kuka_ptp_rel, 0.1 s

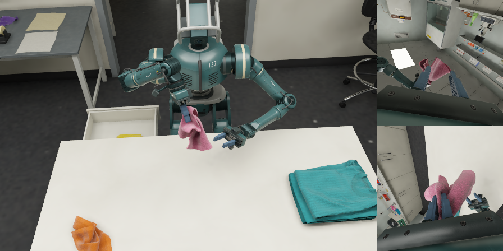R joints 114 19 -68 66 89 -98 -57, 565 -70 1280, 43 24 -87, -84 -24 -48, 9. L joints 25 47 -50 116 -122 -18 -11, 482 72 1042, 61 -70 36, 75 66 1, 45. Torso joints 383. Base. Camera 1593 -52 2281, -70 -1 -71, 3 100 -4

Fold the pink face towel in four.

R: PTP_REL {A1 0.26, A2 -0.18, A3 -0.36, A4 0.29, A5 -0.59, A6 -0.24, A7 2.11}
R: GRIP(5.1)
L: PTP_REL {A1 -0.81, A2 -1.46, A3 0.75, A4 -0.45, A5 0.04, A6 -0.27, A7 -1.61}
